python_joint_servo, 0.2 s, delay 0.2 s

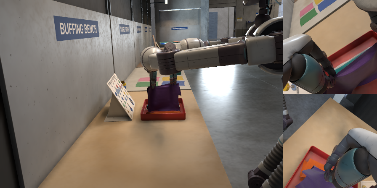R joints 97 69 -77 97 120 -81 -78, 617 -366 223, -1 -1 -100, -22 98 -1, 0, tips 22 51 151, 30 69 154, 6 67 153. L joints 104 -1 -87 63 92 -53 -17, 760 -335 200, 1 0 -100, -21 98 0, 0, tips 21 -52 152, 30 -70 154, 6 -67 152. Torso joints 489. Base. Camera 272 1367 586, 31 -92 -24, -95 -31 -5
right.servo_j([1.689, 1.200, -1.340, 1.692, 2.101, -1.422, -1.357])
right.gripper.move(0.000)
right.move_thumb(0.022, 0.051, 0.151)
right.move_index(0.030, 0.069, 0.154)
right.move_middle(0.006, 0.067, 0.153)
left.servo_j([1.818, -0.025, -1.525, 1.096, 1.601, -0.928, -0.296])
left.gripper.move(0.000)
left.move_thumb(0.021, -0.052, 0.152)
left.move_index(0.030, -0.070, 0.154)
left.move_middle(0.006, -0.067, 0.152)
torso.move(0.489)
base.move(0.000, 0.000, 0.000)

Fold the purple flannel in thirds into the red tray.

right.servo_j([1.682, 1.200, -1.337, 1.724, 2.095, -1.404, -1.331])
right.move_thumb(0.024, 0.064, 0.147)
right.move_index(0.029, 0.059, 0.151)
right.move_middle(0.006, 0.065, 0.152)
left.servo_j([1.815, 0.010, -1.527, 1.147, 1.588, -0.926, -0.276])
left.move_thumb(0.023, -0.064, 0.147)
left.move_index(0.029, -0.061, 0.151)
left.move_middle(0.006, -0.066, 0.152)
